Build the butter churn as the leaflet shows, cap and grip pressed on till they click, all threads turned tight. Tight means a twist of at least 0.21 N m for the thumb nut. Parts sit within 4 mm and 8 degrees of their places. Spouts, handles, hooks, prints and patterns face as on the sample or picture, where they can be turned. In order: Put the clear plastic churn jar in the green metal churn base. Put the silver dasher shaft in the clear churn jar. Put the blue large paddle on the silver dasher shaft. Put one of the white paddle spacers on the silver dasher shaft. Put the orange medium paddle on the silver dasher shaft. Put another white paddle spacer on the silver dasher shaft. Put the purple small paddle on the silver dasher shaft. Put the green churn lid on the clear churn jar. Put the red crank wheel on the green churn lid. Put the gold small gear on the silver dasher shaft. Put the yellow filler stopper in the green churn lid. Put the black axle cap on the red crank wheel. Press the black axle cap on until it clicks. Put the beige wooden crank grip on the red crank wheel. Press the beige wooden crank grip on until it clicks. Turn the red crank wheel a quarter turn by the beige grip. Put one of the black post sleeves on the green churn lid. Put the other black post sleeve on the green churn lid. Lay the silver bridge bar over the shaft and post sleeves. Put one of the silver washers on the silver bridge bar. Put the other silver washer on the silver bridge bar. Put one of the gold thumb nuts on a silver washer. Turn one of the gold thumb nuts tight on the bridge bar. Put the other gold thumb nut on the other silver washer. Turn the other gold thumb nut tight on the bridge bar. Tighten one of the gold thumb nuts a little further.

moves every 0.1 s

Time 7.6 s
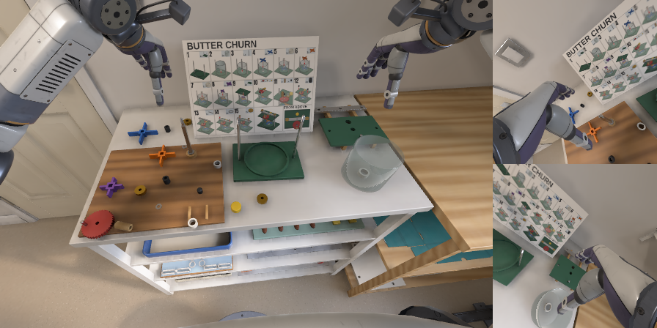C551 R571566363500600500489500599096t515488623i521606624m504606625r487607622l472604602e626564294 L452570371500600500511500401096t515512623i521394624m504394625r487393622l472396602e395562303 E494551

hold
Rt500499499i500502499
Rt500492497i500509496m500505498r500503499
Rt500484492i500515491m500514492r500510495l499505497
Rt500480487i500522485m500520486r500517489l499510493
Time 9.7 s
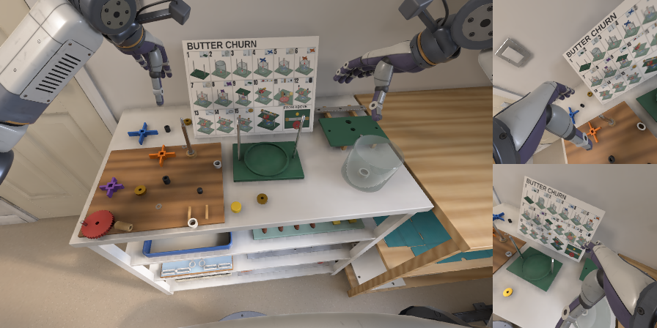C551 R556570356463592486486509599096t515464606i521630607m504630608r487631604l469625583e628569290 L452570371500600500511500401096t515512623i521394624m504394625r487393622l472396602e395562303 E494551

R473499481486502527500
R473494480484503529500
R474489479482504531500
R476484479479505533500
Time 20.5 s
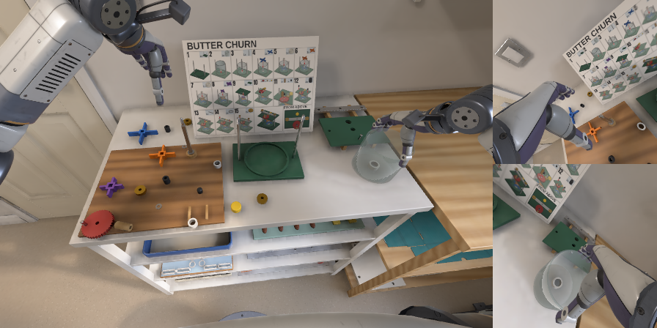C551 R598608361500600500489500599096t515477617i521616617m504612623r488610620l472609599e636577263 L452570371500600500511500401096t515512623i521394624m504394625r487393622l472396602e395562304 E494551

Rt500527507i500484506m500491501r500499501
Rt502547507i499474507m500484501
Rt502551505i499470506m500480501r500499501
Rt501550504i499468507m501478502r500490503l500498501
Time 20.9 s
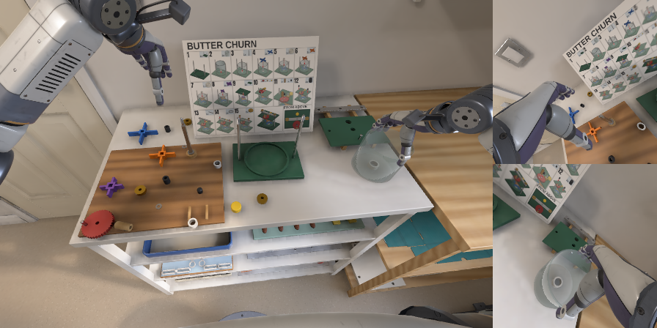C551 R598608361500600500489500599096t517482619i521615619m503613622r487610620l472606601e636577263 L452570371500600500511500401096t515512623i521394624m504394625r487393622l472396602e395562304 E494551

Rr501489503
Rt499550503
Rt498550503
hold
Re503491498
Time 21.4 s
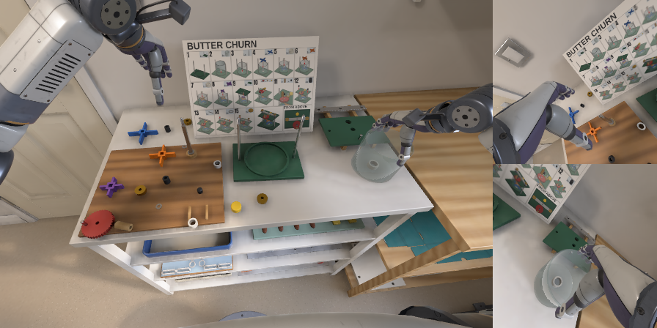C551 R598608360500600500489500599096t517482620i522615619m503613622r487608621l472604602e636577263 L452570371500600500511500401096t515512623i521394624m504394625r487393622l472396602e395562304 E494551

Re507475497
Rt497549503m502477503r501490502e509464497
R499502501e508463497
Rt495549503e505469499
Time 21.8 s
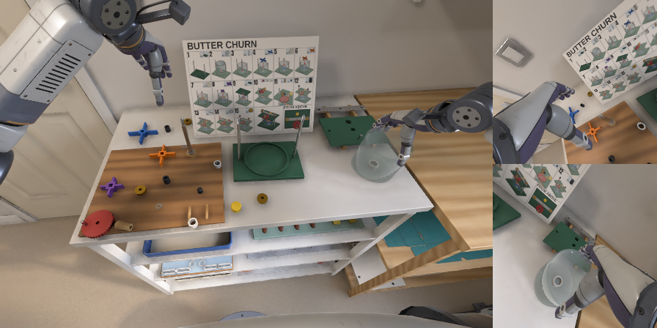C551 R598608360501600499489501599096t517482620i522615618m504613622r487608621l472604602e639565263 L452570371500600500511500401096t515512623i521394624m504394625r487393622l472396602e395562304 E494551

Re503474500
hold
Re502486499
hold
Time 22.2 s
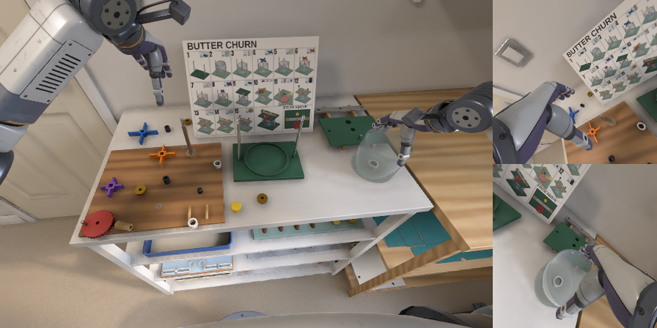C551 R598608360500600499489501599096t516481620i522615619m504613623r487608621l472604602e639559263 L452570371500600500511500401096t515512623i521394624m504394625r487393622l472396602e395562304 E494551

Rt496548503i498467508m501476503r502490502
Re501491498 Le500500501
hold
hold
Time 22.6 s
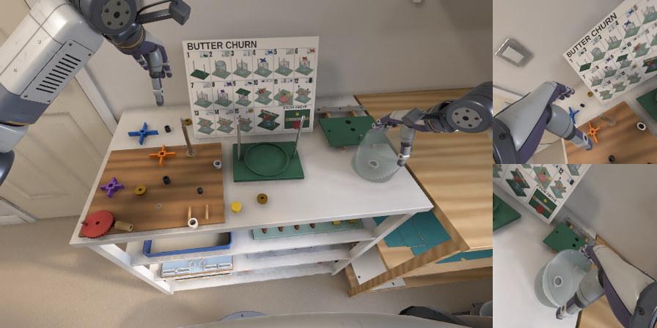C551 R598608360500600499489501599096t515481620i522615619m504613623r488608621l472604602e640556263 L452570371500600500511500401096t515512623i521394624m504394625r487393622l472396602e396562304 E494551

R501503500
Rt496547503i497466507
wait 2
R501497501
R500489500t496546503m502475502r502489503
R499475501
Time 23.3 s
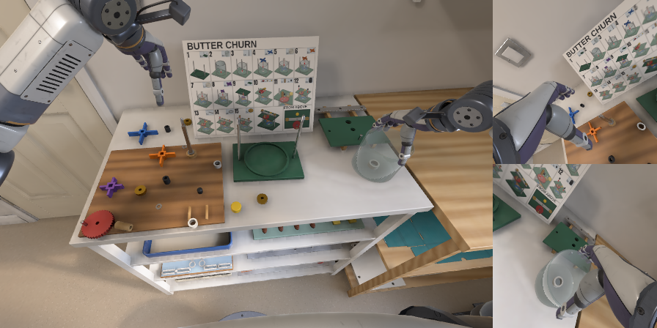C551 R598607360500600499489501599096t515482620i522615619m504613623r487608621l472604602e639556263 L452570371500600500511500401096t515512623i521394624m504394625r487393622l472396602e395562303 E494551

R495461500
R486448501
R477443502t496544503r502488503
R469444503
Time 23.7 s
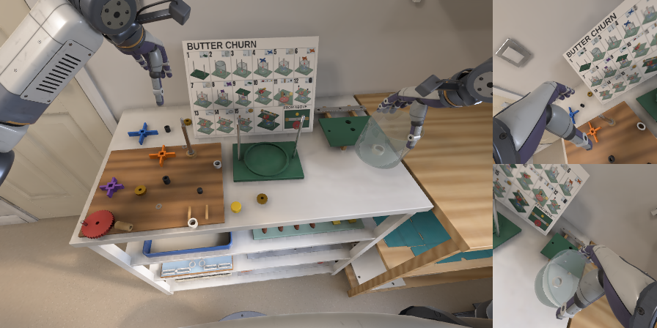C551 R595592361500600500489500599096t515482620i522615619m504613623r487608621l472604602e638559267 L452570371500600500511500401096t515512623i521394624m504394625r487393622l472396602e395562304 E494551

R462447503
R455452503
R450456503
R445462503e465500559
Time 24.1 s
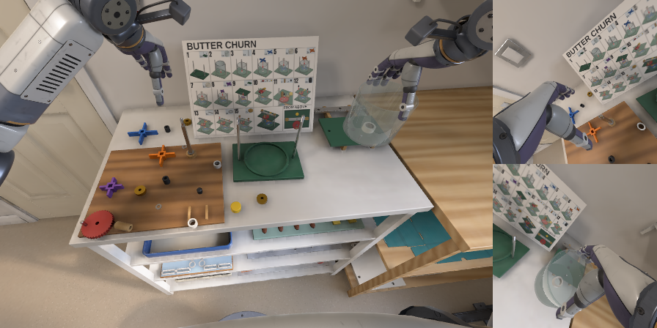C551 R580572361500600500489500599096t515481620i522615619m504613623r487608621l472604602e629567288 L452570371500600500511500401096t515512623i521394624m504394625r487393622l472396602e395562303 E494551

R443467504i497465507r502487503e465487553
R441472504e470474543
R440476504e469467538
R437480503e467464535
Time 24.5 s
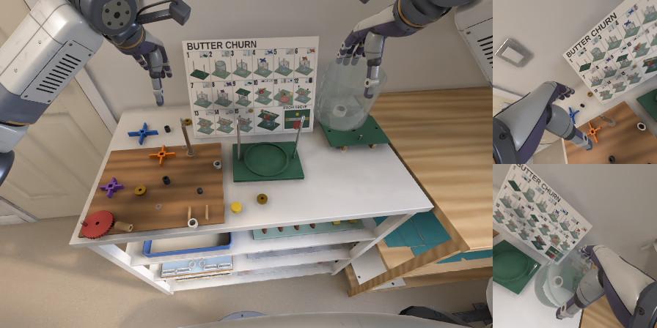C551 R557559363501600500489500599096t515481620i522615619m504613623r487608621l472604602e616558307 L452570371500600500511500401096t515512623i521394624m504394625r487393622l472396602e395562303 E494551

R436486503e465469532 Le500501500
R435494504e463470528
R437503504e463480525
R446514504e466494521
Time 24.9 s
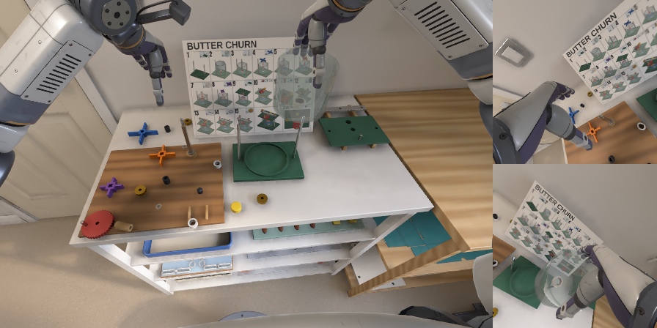C551 R529555365501600500489500599096t515481620i522615619m504613623r487608621l472604602e601547319 L452570371500600500511500401096t515512623i521394624m504394625r487393622l472396602e396562303 E494551

R457525503t497544504i497464507m502474503r503486503e472505516
R473535502
R487543500
R496551500
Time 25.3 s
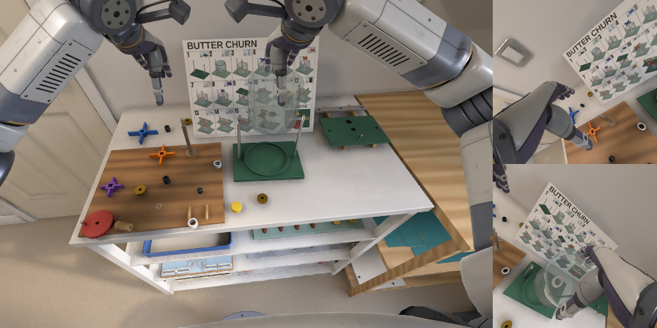C551 R517566366501600500489500599096t516481620i522614619m504613623r488608621l472604602e594551323 L452570371500600500511500401096t515512623i521394624m504394625r487393622l472396602e396562303 E494551

R500559500
R501561500
R501556499e509526492
R500543499e505519494
